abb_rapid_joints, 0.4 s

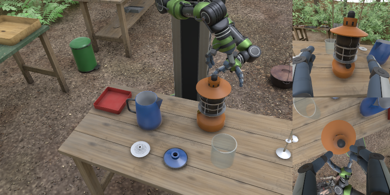R joints -47 36 69 13 -77 156, 496 252 350, -5 -13 -99, -32 -94 14, 42, tips 0 -30 145, 12 29 147, -12 29 147. L joints 62 -19 77 75 -104 -30, 379 285 195, 98 -14 -12, -14 -99 0, 126, tips 0 75 145, 12 -74 147, -12 -74 147. Torso joints 821. Base. Camera 1416 343 1002, -67 -33 -66, -35 93 -11
T_ROB_R: MoveAbsJ [-47.1,36.5,69.4,13.3,-76.7,156.1], vmax, fine, tool0;
T_ROB_R: g_MoveTo 41.7;
T_ROB_R: Set_thumb [0.0,-29.9,145.2];
T_ROB_R: Set_index [11.5,28.9,146.7];
T_ROB_R: Set_middle [-11.5,28.9,146.7];
T_ROB_L: MoveAbsJ [61.8,-18.6,76.5,74.6,-103.9,-30.5], vmax, fine, tool0;
T_ROB_L: g_MoveTo 126.1;
T_ROB_L: Set_thumb [0.0,75.2,145.4];
T_ROB_L: Set_index [11.5,-74.1,146.5];
T_ROB_L: Set_middle [-11.5,-74.1,146.5];
Set_torso [821.1];
Set_base [0.0,0.0,0.0];

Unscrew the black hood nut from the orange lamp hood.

T_ROB_R: MoveAbsJ [-47.1,36.4,69.6,13.3,-76.7,156.1], vmax, fine, tool0;
T_ROB_R: g_MoveTo 42.4;
T_ROB_R: Set_thumb [0.0,-29.6,145.9];
T_ROB_R: Set_index [11.5,29.3,146.8];
T_ROB_R: Set_middle [-11.5,29.3,146.8];
T_ROB_L: MoveAbsJ [57.3,-16.6,72.6,76.2,-103.5,-32.9], vmax, fine, tool0;
Set_base [0.1,0.0,0.0];
